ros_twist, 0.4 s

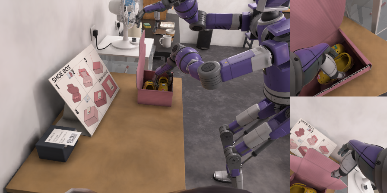R 648 -20 1153, 24 0 -97, 97 0 24, 67, tips 15 6 125, 21 88 125, 4 88 126, -13 88 121. L 540 -36 833, -16 1 -99, -99 1 16, 48, tips 16 -15 124, 21 -78 125, 4 -78 125, -12 -78 122. Base. Camera 538 1112 1472, 8 -84 -54, -99 -11 3

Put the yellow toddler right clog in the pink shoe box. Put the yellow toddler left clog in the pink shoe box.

right_twist: {linear: {x: 0.000, y: 0.000, z: 0.000}, angular: {x: 0.00, y: 0.00, z: 0.00}}
right_gripper: {position: 0.067}
right_thumb: {thumb_x: 0.000, thumb_y: 0.000, thumb_z: 0.000}
right_index: {index_x: 0.000, index_y: 0.000, index_z: 0.000}
right_middle: {middle_x: 0.000, middle_y: 0.000, middle_z: 0.000}
right_ring: {ring_x: 0.000, ring_y: 0.000, ring_z: 0.000}
left_twist: {linear: {x: 0.002, y: 0.001, z: -0.004}, angular: {x: 0.00, y: 0.00, z: 0.00}}
left_gripper: {position: 0.033}
left_thumb: {thumb_x: -0.002, thumb_y: 0.006, thumb_z: 0.002}
left_index: {index_x: 0.000, index_y: 0.000, index_z: 0.000}
left_middle: {middle_x: 0.000, middle_y: 0.000, middle_z: 0.000}
left_ring: {ring_x: 0.000, ring_y: 0.000, ring_z: 0.000}
cmd_vel: {linear: {x: 0.000, y: 0.000}, angular: {z: 0.000}}
